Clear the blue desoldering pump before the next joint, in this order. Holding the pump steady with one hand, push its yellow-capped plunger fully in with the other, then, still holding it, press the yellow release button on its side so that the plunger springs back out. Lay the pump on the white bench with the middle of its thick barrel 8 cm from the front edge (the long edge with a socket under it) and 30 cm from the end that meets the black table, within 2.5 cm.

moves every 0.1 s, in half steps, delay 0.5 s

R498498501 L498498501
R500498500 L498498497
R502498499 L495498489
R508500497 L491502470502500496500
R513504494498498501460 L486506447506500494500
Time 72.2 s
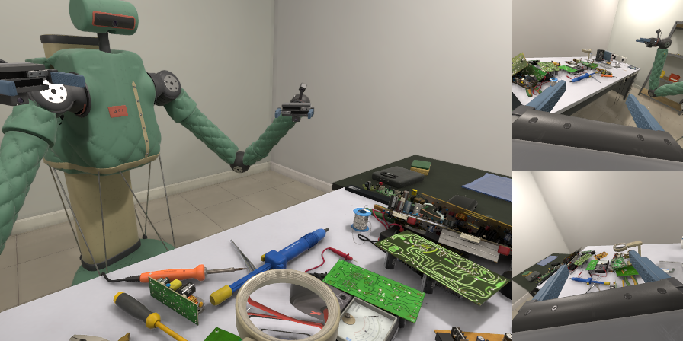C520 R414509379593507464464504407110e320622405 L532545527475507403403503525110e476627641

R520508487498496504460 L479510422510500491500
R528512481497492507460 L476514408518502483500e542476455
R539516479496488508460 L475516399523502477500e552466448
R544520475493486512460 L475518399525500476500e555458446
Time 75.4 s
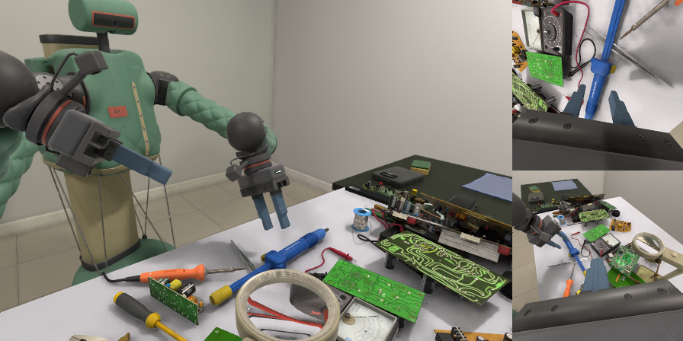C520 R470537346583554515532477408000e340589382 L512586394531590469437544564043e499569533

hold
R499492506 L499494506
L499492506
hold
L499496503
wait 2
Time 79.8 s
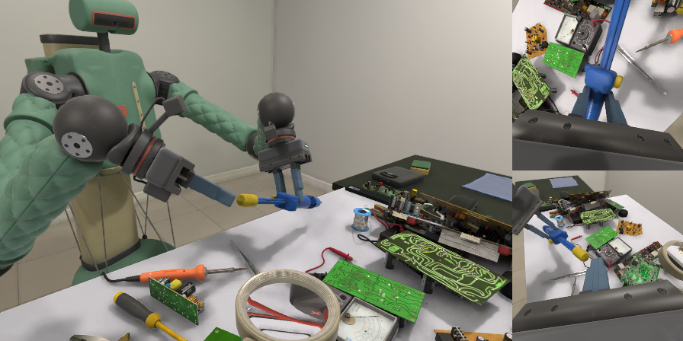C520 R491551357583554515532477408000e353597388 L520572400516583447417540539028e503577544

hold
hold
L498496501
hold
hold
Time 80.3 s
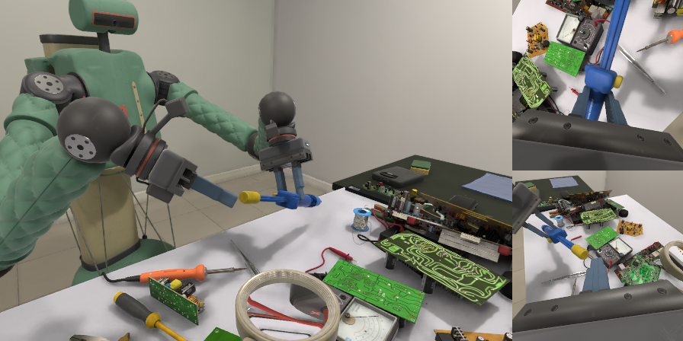C520 R491552357583554515532477408000e353597389 L520572400516584447417540539028e503577545

R498494504 L498496504
hold
R503500508499500498500 L499496503
R510508515
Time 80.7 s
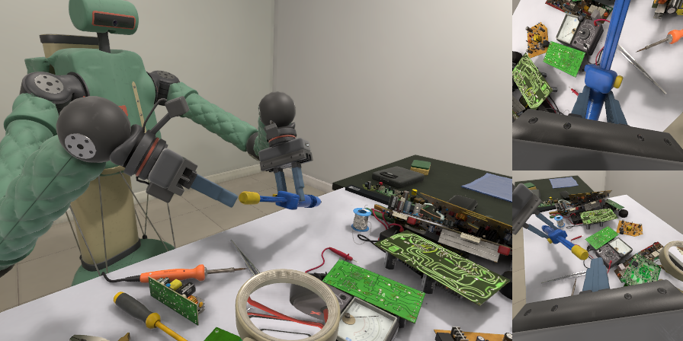C520 R491552357583554515532477408000e353597389 L520572400516584447417540539028e502577544

R516512523
R517510529499502498500
R522514536
R529518543e526524521
R537522555e534526525
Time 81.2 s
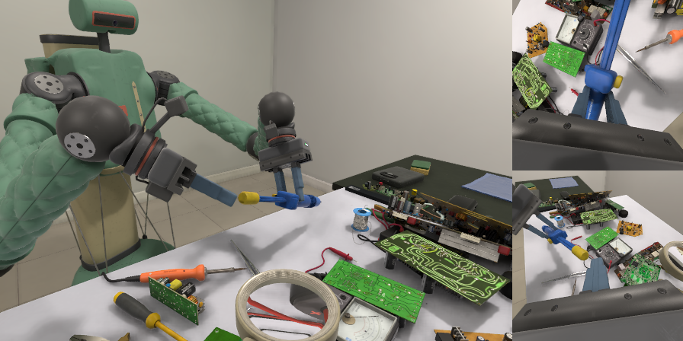C520 R492552358583554515532477408000e353598389 L520572400516583447417540539028e502577544

R543526563
R545526566
R545528566
R546530568
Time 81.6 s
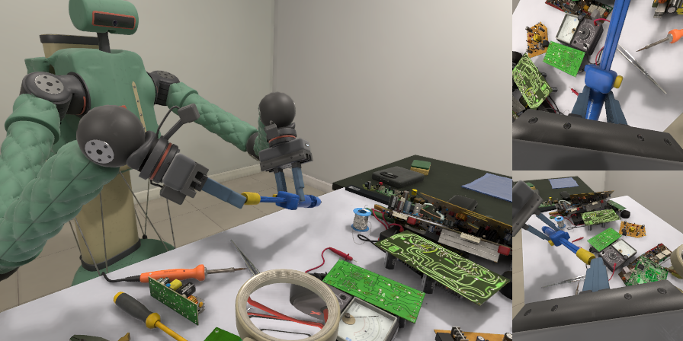C520 R495555363584553514530476408000e354600391 L520573400516584448417540539028e503577545

R546532568e540526534
R543530563
R538528556
R527522544
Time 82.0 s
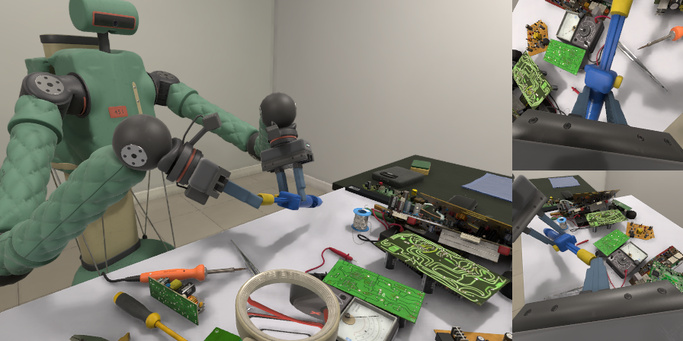C520 R503560374584553513529475408000e359605395 L521573401517584449417540538028e503577545

R521516534
hold
hold
hold
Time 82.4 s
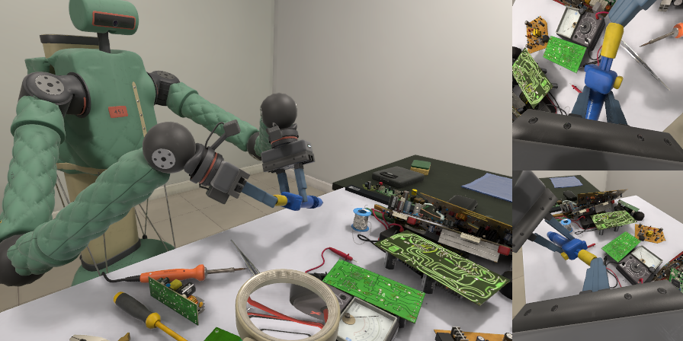C520 R510565383584553512528475407000e364608399 L522574402518585450417540538028e503577545

R510510518
R501502504
R491494490
R484490480501494502500
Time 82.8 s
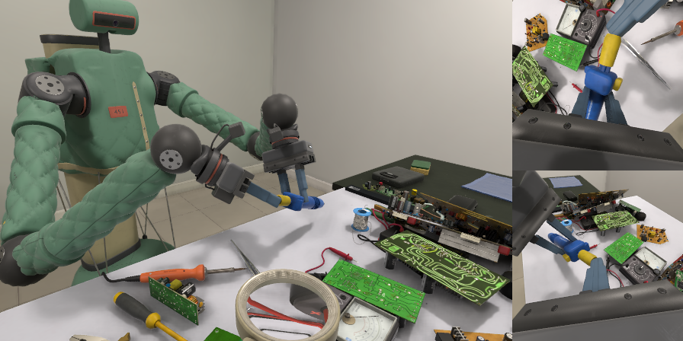C520 R511565385585552511528475407000e364608400 L523574402518585450417540538028e503577546

R483490478e501494494
R485490478
R493490490
R496492498
hold
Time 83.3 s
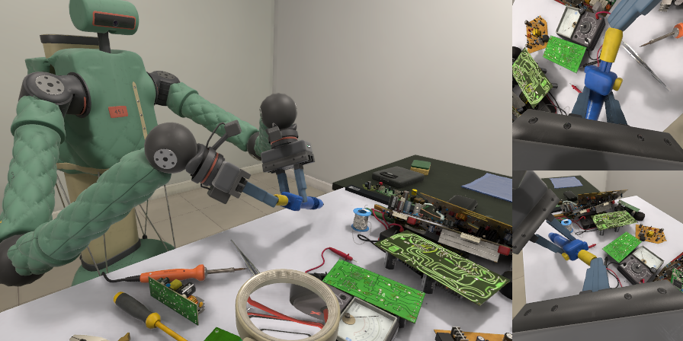C520 R508564382584553513529475408000e361607398 L521573401517584449417540538028e503577544

hold
hold
hold
hold
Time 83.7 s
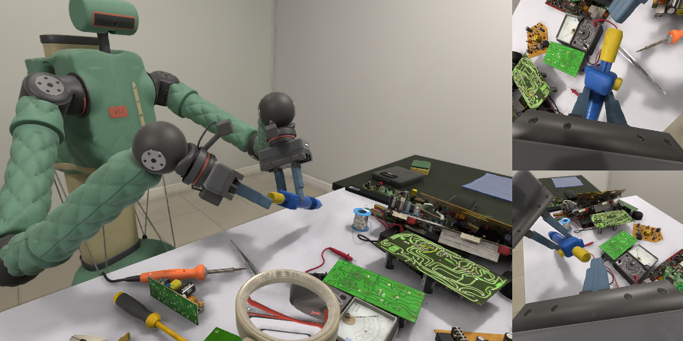C520 R506562378584553514531476408000e361606397 L520572400516583447417540539028e502577544

hold
R499498503
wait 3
R484494516492498498500
R468494531482496495500
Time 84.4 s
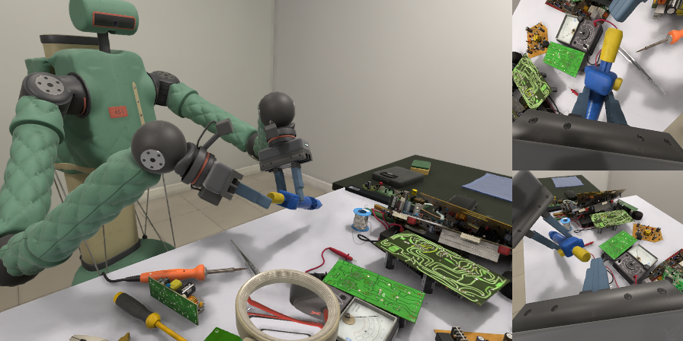C520 R506562378584553514531476408000e361606397 L520572400516583447417540539028e502577544

R459496540474496491500
R460498541469496490500
R476506547466494489500e465524512 L499496503
R493512551466494489500e480526516
R512520550466494489500e492526520
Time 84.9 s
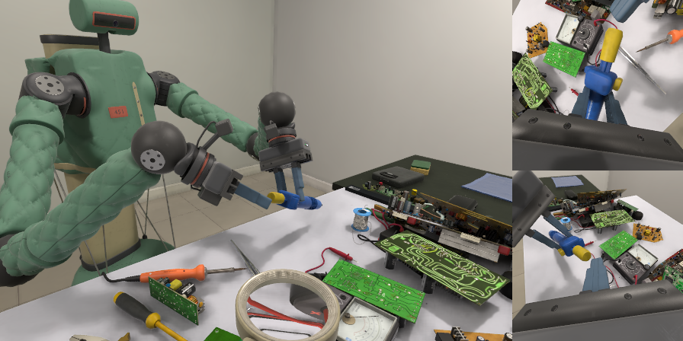C520 R504563380584553513531472409000e357607396 L520573400516583447417540539028e502577544

R523522545466494489500
R530522545467496491500
R532522544470496491500
R533512531481496493500
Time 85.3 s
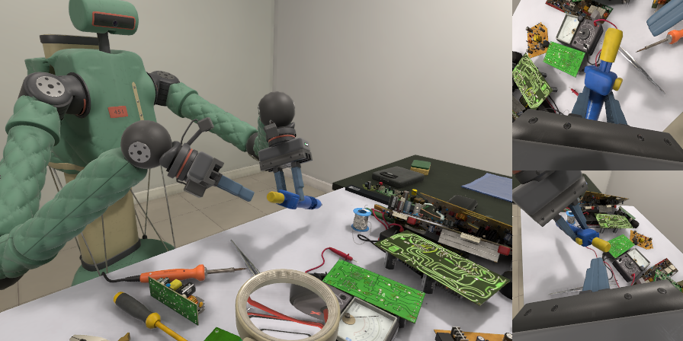C520 R497564389588548504531449420000e348612398 L520572400516583447417540539028e502577544

R533506516
R527496504
R521492495
R521488488
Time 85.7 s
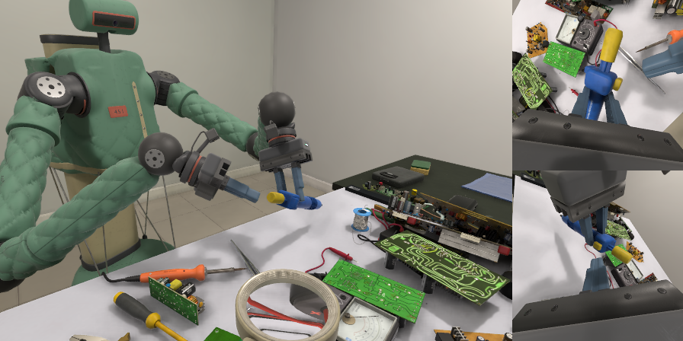C520 R503569398591541496529429436000e348616401 L520573400516583447417540539028e502577544

R524488486
R526486485499502498500
R523488487
R519490492
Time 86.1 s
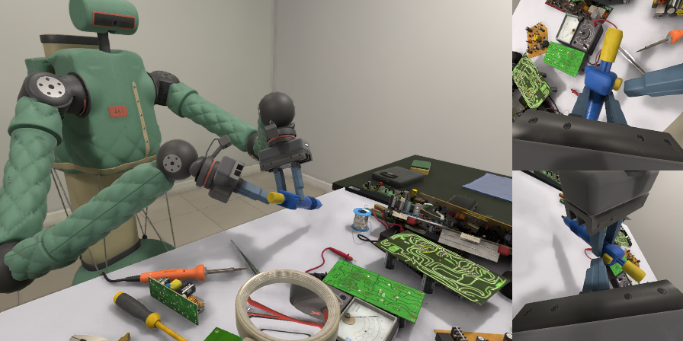C520 R509571401592539495529425441000e353616402 L520573400516583447417540538028e502577544

hold
hold
R500488500 L480504513504510499500
R481486508 L478508525506512498500
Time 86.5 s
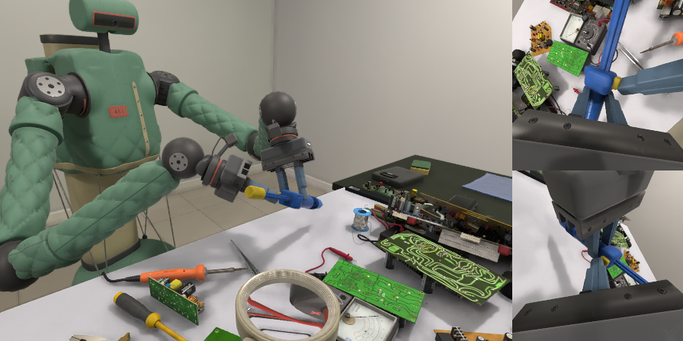C520 R512570399592540495530425441000e355614402 L522572400518583447416541535028e502577544

R450482515e467514501 L479514541507518493500
R421482519499500498540e441514499 L482514556509524489500e518508541
R401482514499500498540 L492516566513524484500e522502550
R392484508499500498540 L494518569514526481500e522500550
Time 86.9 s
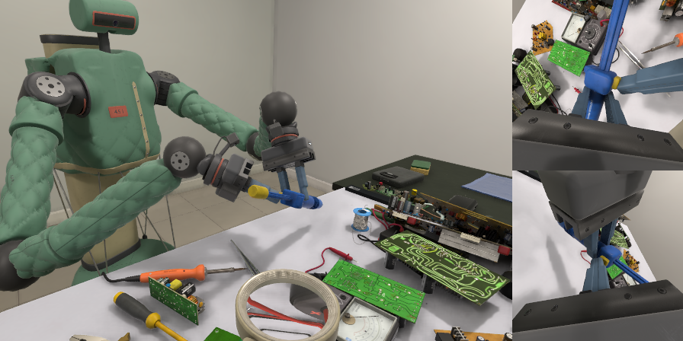C520 R512569399591540495530425441000e355614401 L522572399518583447416541535028e502577544

R389490500500500500540 L492528570515528480500e520504551
R393490495500500500540 L494532567517528482500e517504551
R406490493500500500540 L496540558517528482500e514504546
R419490494500500500540 L497548553515526480500e512506543
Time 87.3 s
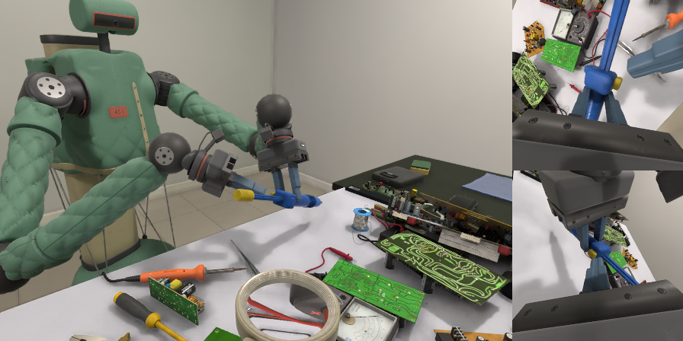C520 R499566402592539495529425441000e342615400 L519575408517585450424544547028e506578553

R448492499501500502524 L498556540512522482500e504516534
R474494501 L499562527511518488500e498518523
R488498501500500500500 L498558516506510494500e495520513
L498548508502504496500
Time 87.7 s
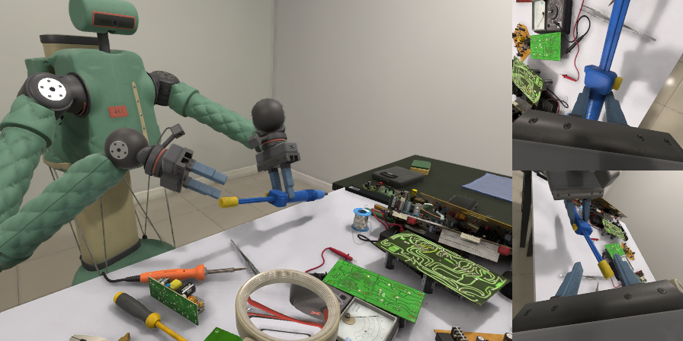C520 R476564401592539494528424441078e320613397 L518582422521587455443548567028e511579566

L498528504
L498514501
L498504501
hold
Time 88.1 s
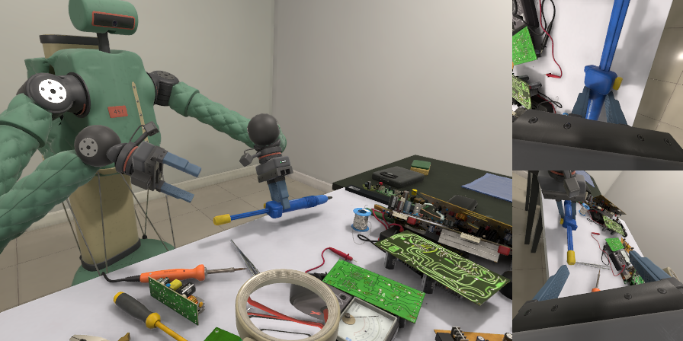C520 R467564400592539495529425441110e312612397 L518595430524588460459547579028e512582573

hold
hold
L498502501500500500512
hold
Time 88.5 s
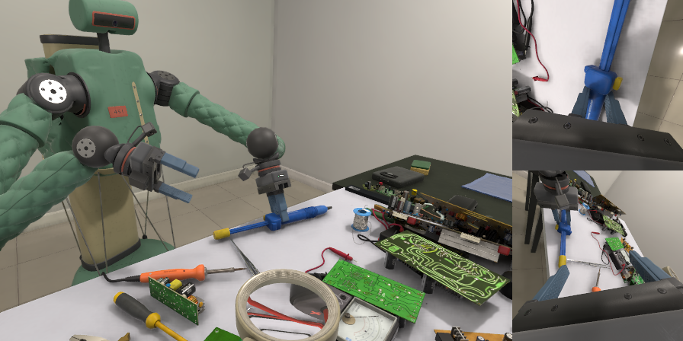C520 R466564400592539494528425441110e311612397 L517601430525588460461547579028e511584574

hold
hold
R499496503
L496502508
L493494512501500502540
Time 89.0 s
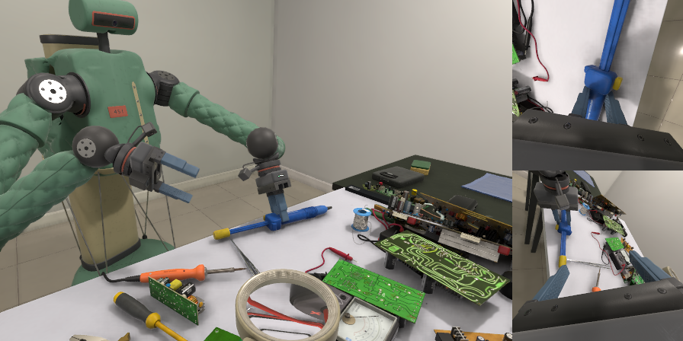C520 R466564400592539495528425441110e312612397 L517600430525588460461547579030e511584573

L489474519501500502540
L483462528503500501531
L476440536e513476508
L470424537
L462424540
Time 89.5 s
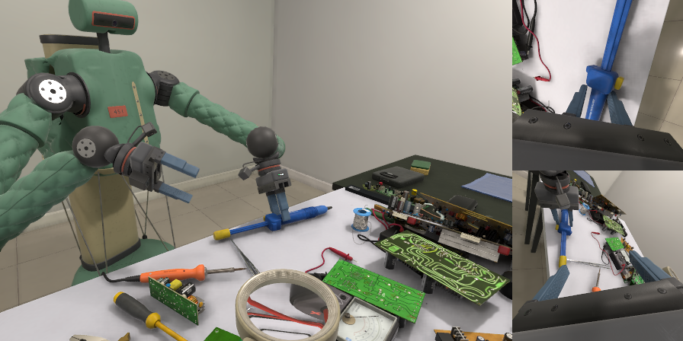C520 R466564400592539495528425441110e312612397 L517600430525588459461548579039e511584574

L458432538
L464444532
L472456526
L482472517
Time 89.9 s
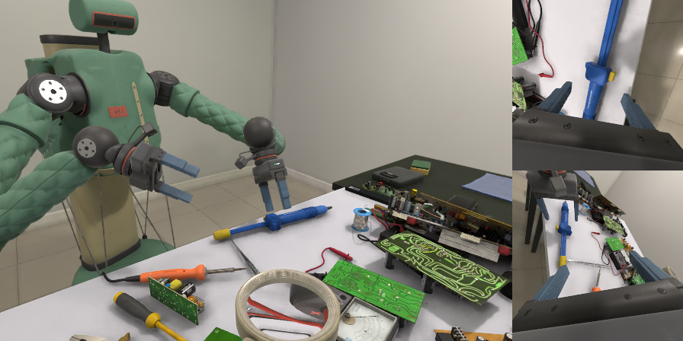C520 R466564400592539495528425441110e312612397 L514592435525588460460547579090e513581576

L490484509e503494501
L494492506
hold
hold
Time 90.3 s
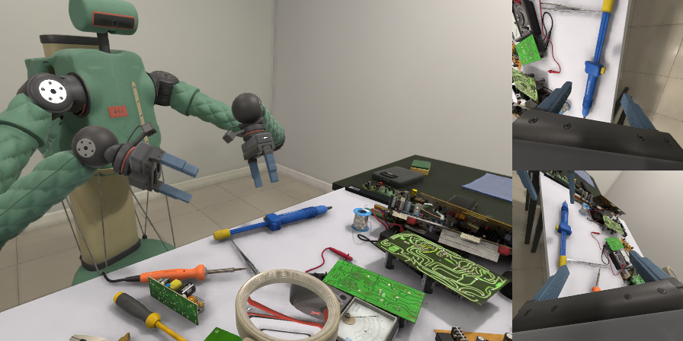C520 R466564400592539495528425441110e311612397 L506578442525588460461547579090e515577578

hold
hold
hold
hold
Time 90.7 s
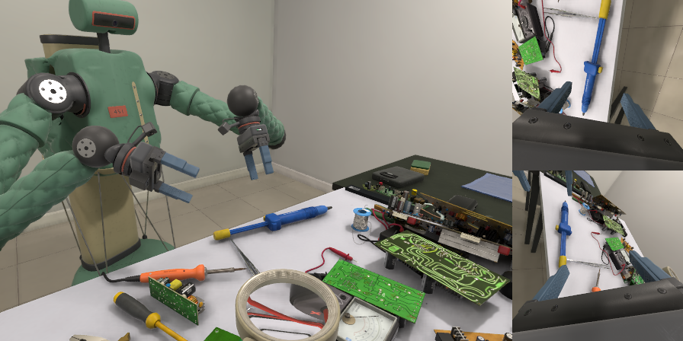C520 R466564400592539495528425441110e311612397 L503574444525588460460547579090e516575579

hold
hold
hold
hold
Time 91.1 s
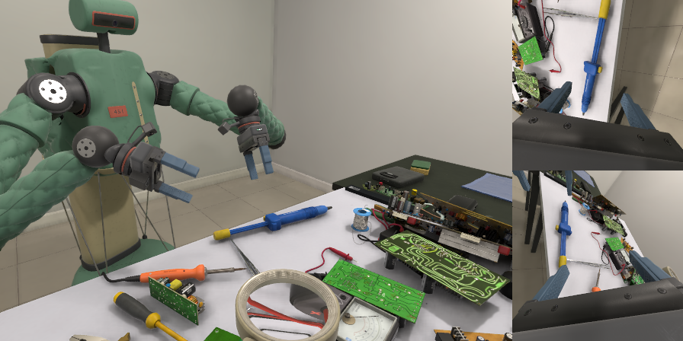C520 R466564400592539495528425441110e311612397 L503574444525588460460547579090e516575579

hold
hold
hold
hold
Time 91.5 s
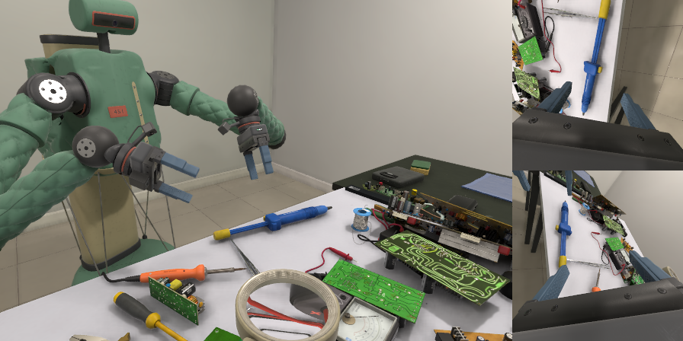C520 R466564400592539495528425441110e311612397 L503574444525588460460547579090e516575579

done
